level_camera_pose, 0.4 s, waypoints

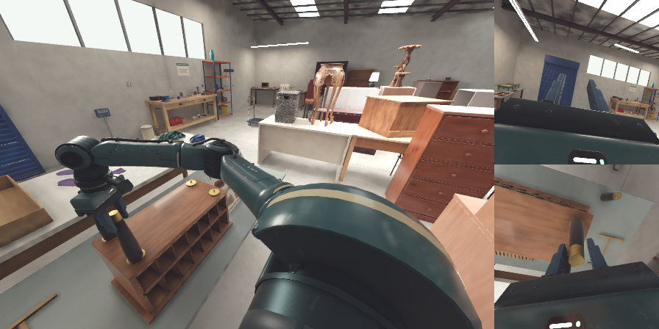R -360 360 332, 0 100 0, -2 0 -100, 38. L -556 2 -70, -72 -46 52, 58 0 81, 42. Base. Head -60 29. Camera 784, 0 48 88, 100 0 0
R410590333500600500498500400038 L361500233428454552558500581042 B500500500 E500500

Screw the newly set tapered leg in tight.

R410590333500600500496500400000 E501500
